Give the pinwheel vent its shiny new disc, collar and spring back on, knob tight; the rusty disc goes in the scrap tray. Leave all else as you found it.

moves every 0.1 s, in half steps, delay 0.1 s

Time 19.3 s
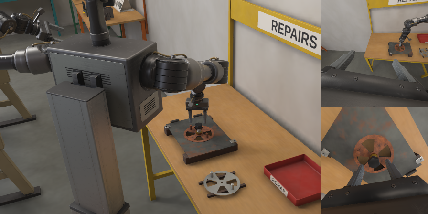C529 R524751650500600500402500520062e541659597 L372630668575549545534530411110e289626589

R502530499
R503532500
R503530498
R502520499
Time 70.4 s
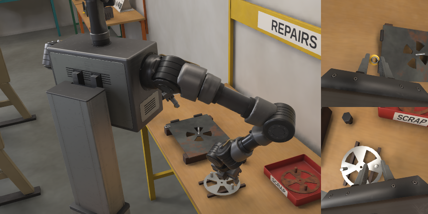C529 R552766551531589533574500432036e579665500 L499749697550586511521500402029e409669668

hold
hold
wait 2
R502500499
hold
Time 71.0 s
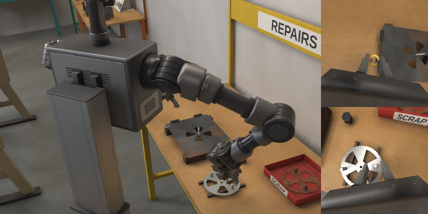C529 R552766551531589533574500432036e579665500 L499749697550586511521500402029e409669668

hold
hold
R500510500500500500497
R500520500
R502530499
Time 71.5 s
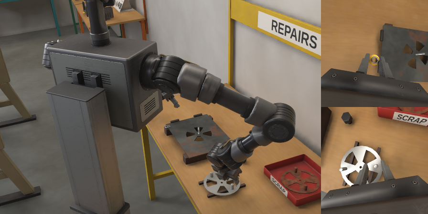C529 R552767551531589533574500432033e579666501 L499749697550586511521500402029e409669668

R502534499
R502532499
R500522500
R500510500
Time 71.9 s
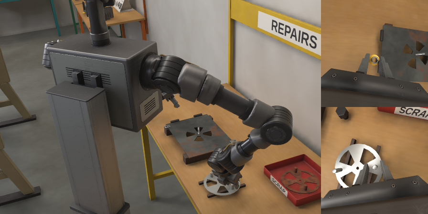C529 R552774551531589533574500432033e578670503 L499749697550586511521500402029e409669668

R497504500
hold
R500500500500500500467
hold
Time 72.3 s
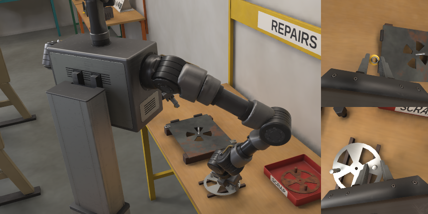C529 R552774551531589533574500432033e577670503 L499749697550586511521500402029e409669668

hold
hold
hold
hold
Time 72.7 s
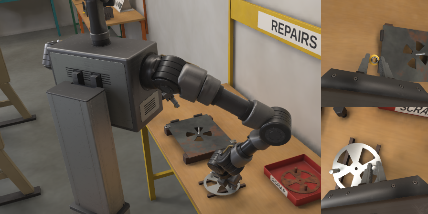C529 R552774551531589533574500432012e577670503 L499749697550586511521500402029e409669668

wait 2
R499488498
R500476500
R498454504
R497436510
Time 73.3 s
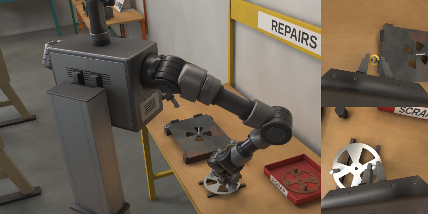C529 R552770551531589532574499432012e578668502 L500749697550586511521500402029e409669668

R494420525e518458494
R491420544
R486440565
R483464578e518486567
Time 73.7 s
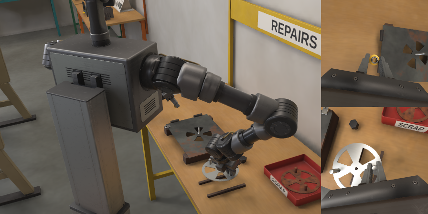C529 R551756559531589533574499432012e582661503 L499749697550586511521500402029e409669668

R482478583e516492595
R482484583e512496616
R484486582e501506624
R484488585e487512632
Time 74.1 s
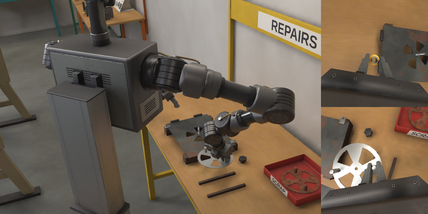C529 R548753575531589533574499433012e584661525 L500749697550586511521500402029e409669668

R482488599e473514640
R477486612e464510642
R473486618e459504628
R473486620e458498611
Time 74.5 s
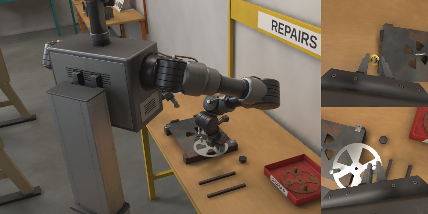C529 R544751596531589533574499432012e577663552 L499749697550586511521500402029e409669668

R475486616e458494594
R475484616e458492584
R472484613e458492574
R474486615e456490571
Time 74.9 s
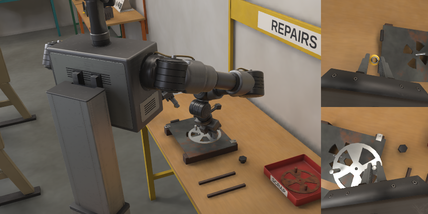C529 R539749619531589532573499432012e568662571 L499749697550586511521500402029e409669668

R474488609e455490564
R479492596e460492553
R485506566e470500533
R492518536
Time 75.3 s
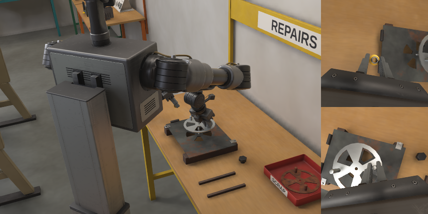C529 R535749639531589532573499432012e559660583 L499749697550586511521500402029e409669668

R496524511
R498520501
hold
R499500498
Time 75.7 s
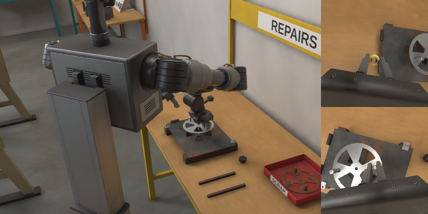C529 R535753641531589533574499432012e558663583 L500749697550586511521500402029e409669668

hold
hold
hold
R499496498504500502500
R499498498
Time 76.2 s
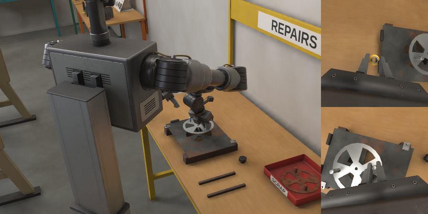C529 R535753640531589533574499432012e558663583 L499749697550586511521500402029e409669668

R500504497
R500510500
R500514500
R499516498
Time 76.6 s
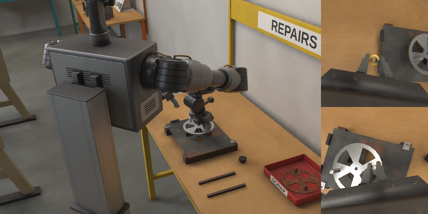C529 R535755640531589533574500432012e558664582 L499749697550586511521500402029e409669668

R499522498
R499528498
R497534500
R497532500
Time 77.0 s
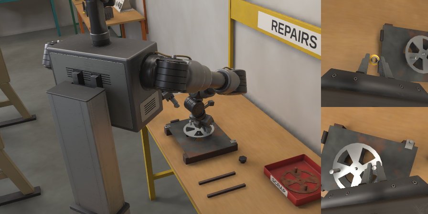C529 R536761640531589533573500432012e556667582 L499749697550586511521500402029e409669668

R499526498
R499514498
hold
hold
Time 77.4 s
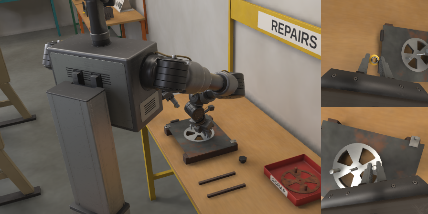C529 R535766640531589533574500432012e555669581 L499749697550586511521500402029e409669668

hold
hold
R500500500500500500524
hold
hold
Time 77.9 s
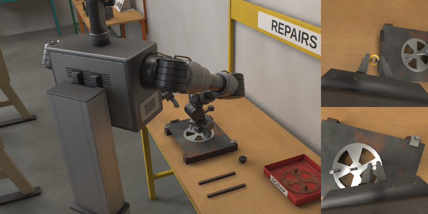C529 R535766640531589533574500432012e555669581 L499749697550586511521500402029e409669668

hold
hold
R500500500
hold
hold
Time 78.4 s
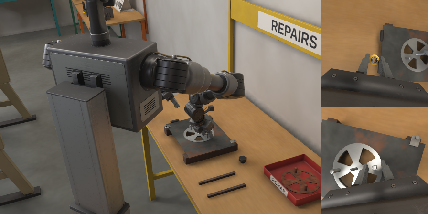C529 R535766640531589533574500432036e555669581 L499749697550586511521500402029e409669668

R499490498 L504498492
R500480500 L511500482
R500464500 L521500464
R502456499500500500524 L529500448
R508450491497498502500 L538500431
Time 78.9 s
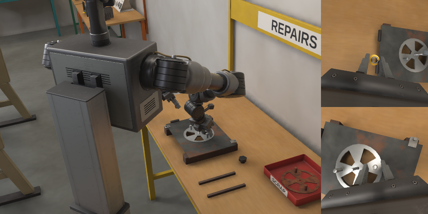C529 R535761640531589534574500432036e557667581 L502749692550586511521500402029e411670667

R517454480494496505500 L547500420
R539472456488488507500 L551500412
R562492433481482512500 L553500410
R576502418475478514500 L553502408
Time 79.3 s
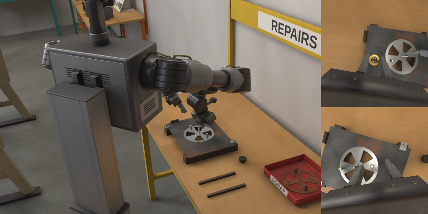C529 R540754634526592530577499437060e566661574 L511749676550586511521500402029e417674663

R578502414476478515500e565462426 L554500409
R575504414476478515500 L551502412
R575504414476478515500 L546502418
R574504415474478515500 L535512436
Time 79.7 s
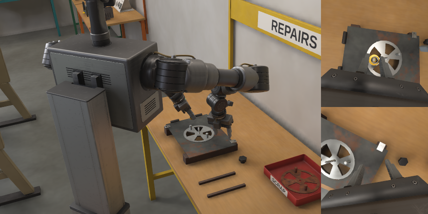C529 R556754617512598517586498449060e578654560 L522750658550586511521500402029e426677656

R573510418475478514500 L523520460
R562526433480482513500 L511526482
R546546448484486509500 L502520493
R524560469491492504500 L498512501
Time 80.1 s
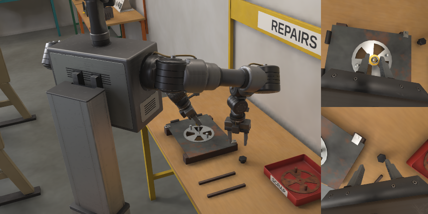C529 R569758602501600503593500462060e581653553 L526754650550586511521500402029e430679651

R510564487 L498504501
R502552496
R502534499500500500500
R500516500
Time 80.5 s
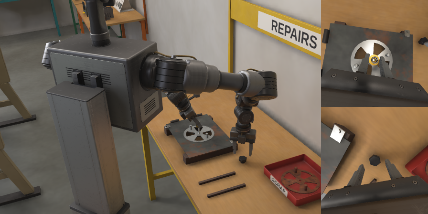C529 R572770599500600500593500464060e578659554 L526755651550586511521500402029e430679651

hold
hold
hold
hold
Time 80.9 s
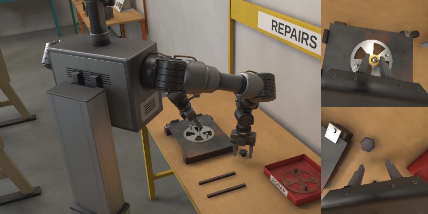C529 R572771599500600500594500465060e578660554 L526755651550586511521500402029e430679651

R503500510500502500500
R506500525
R512500549500504500500
R515500564500506500500
R514500559
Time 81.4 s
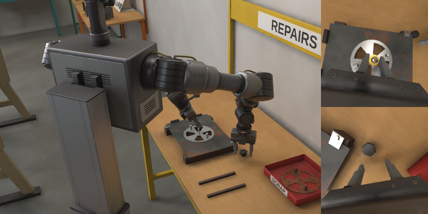C529 R574771605500600500593500463060e574661561 L526755651550586511521500402029e430679651

R510500540
R504500519
hold
R499500498500502500500
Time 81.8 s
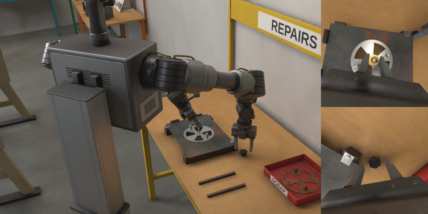C529 R576771613500600500592500461060e571662566 L526755651550586511521500402029e430679651

hold
hold
R500508500500500500490 L498506501
R499516498 L497510500
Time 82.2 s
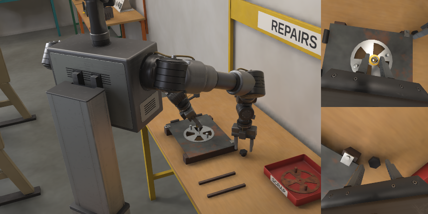C529 R575771613500600500592500460060e571662566 L526755651550586511521500402029e430679651

R499526498 L497516500
R499530498 L500520500
R500528497 L500524500
R499520498 L500524500
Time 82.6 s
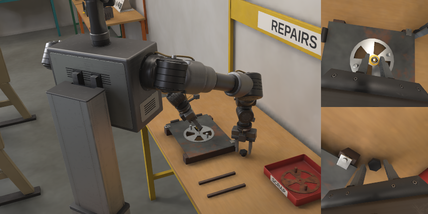C529 R575776613499600500592500460050e569665568 L526758651550586511521500402029e430680650

R501510502 L497528500
L499532498
L500528500
L500518500
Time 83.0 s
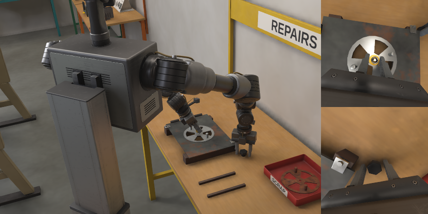C529 R575779613500600500592500460050e567667568 L526765651550586511521500402029e432683647

L500508500
hold
hold
R500500500500502500460
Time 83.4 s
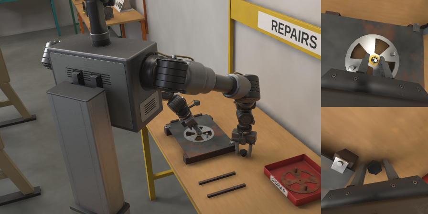C529 R575779612500600500592500460050e567667568 L526766651550586511521500402029e432683646

R500500500500502500460
R499500498500500500460
R499498498500500500460
R500498500500500500490
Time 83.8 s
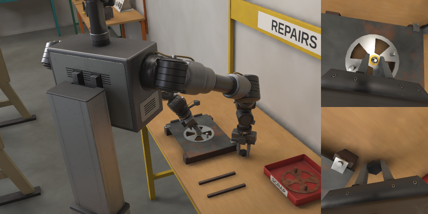C529 R575779612500600500592500460033e567667568 L526766651550586511521500402029e432683646

R500498500500500500490
R500500500500500500490
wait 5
L499500498500500500517
hold
hold
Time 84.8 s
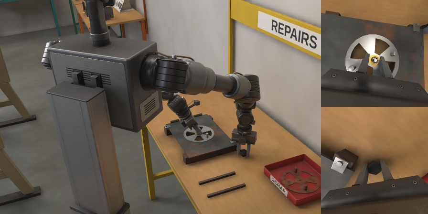C529 R575779612499600500592500460033e567667568 L526766651550586511521500402029e432683646

hold
hold
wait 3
L500492500
R500498500 L500484500
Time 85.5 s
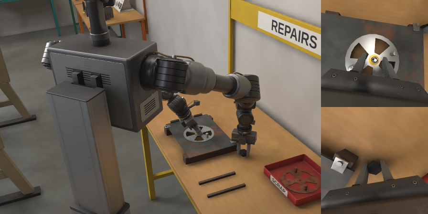C529 R575779612499600500592500460033e567667568 L526766651550586511521500402046e432683647

R500488500 L498472501
R500472500 L498464501
R500446500 L500456500
R498422501500498500500e538440484 L498456501
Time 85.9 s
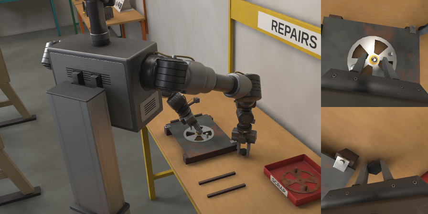C529 R575775612500600500592500460033e570663566 L526760651550586511521500402046e430681650

R494402505500494500500 L495458506
R484396509500484500500 L489460518
R459414528500460500500 L475470546
R435442546498434501500 L458482571e461488534
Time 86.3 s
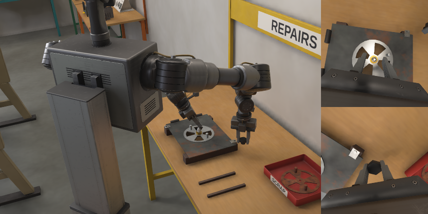C529 R574756614500600501594500467033e577650565 L524752653550586511521500402046e427677655

R415470564497414500500 L449490588e452488536
R409488568499406498500 L445490594
R406498568500402500500 L447490592
R408500567501402502500 L446488591
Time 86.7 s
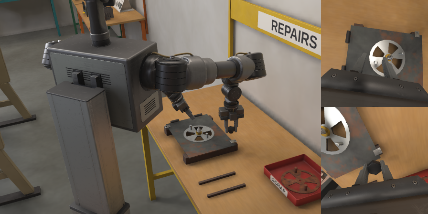C529 R557751626500600500597500526033e568646580 L515749671550586511521500402046e417674662

R409498566501404502500 L448488587
R408498564500404500500 L450488587
R408498567500404500500 L455492576
R411500564500406500500 L461494564
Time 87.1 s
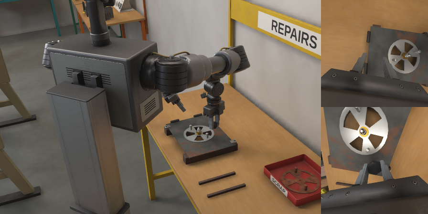C529 R539751639500600500559500581033e552644595 L504747688550586511521500402046e411670668

R425506554501422502500 L474494545
R446512538503444500500 L485496526
R471520522503468500500 L496498511
R490524507500486500500
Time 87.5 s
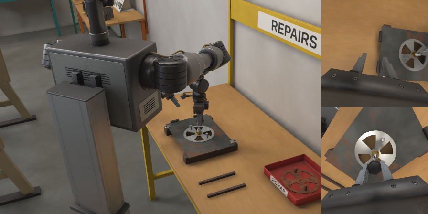C529 R525752650500600500514500599033e540645603 L499746697551586511521500402046e409668669

R498516501500496500500
hold
hold
hold
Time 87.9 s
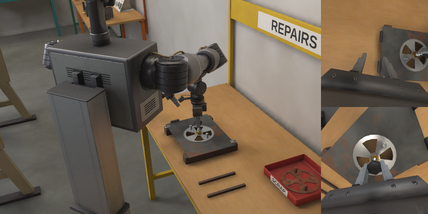C529 R524755650500600500510500599033e538646604 L500747697550586511521500402046e409668669

hold
R502506499
R504514499
R502518499
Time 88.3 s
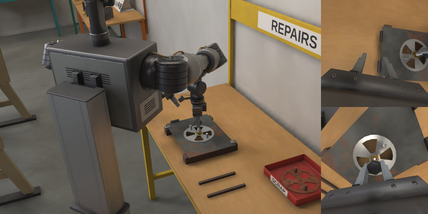C529 R524756650500600500511500599033e538647604 L499746697550586511521500402046e409668669

R500516500500508500500
R497510500500546500500
R499504498500592500500
R499504498500618500500
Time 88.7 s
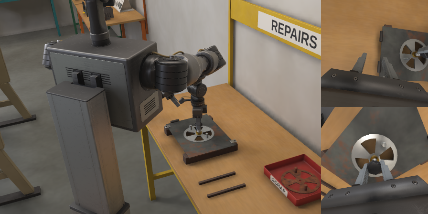C529 R525758650500600500530500595033e537651603 L499746697550586511521500402046e409668669

R499504498500624500500
R499504498500626500500
R500504500500626500500
R500504500500626500500
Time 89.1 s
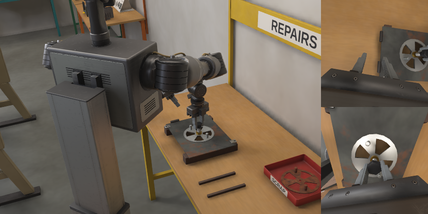C529 R525758650500600500591500541033e539657600 L499746697550586511521500402046e409668669

R500504500500626500500
R500504500500624500500
R500504500500626500500
R500504500500626500500
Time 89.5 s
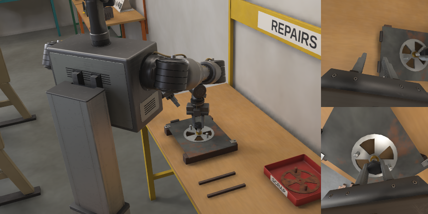C529 R525758650500600500591500458033e539662598 L499746697550586511521500402046e409668669

R500504500500626500500
R500504500500624500500
R500504500500624500500
R500504500500626500500
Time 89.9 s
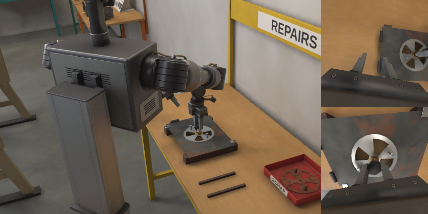C529 R525758650500600500527500404033e538667596 L499746697550586511521500402046e409668669

R500504500500626500500
R502504499500626500500
R502504499500626500500
R502504499500626500500
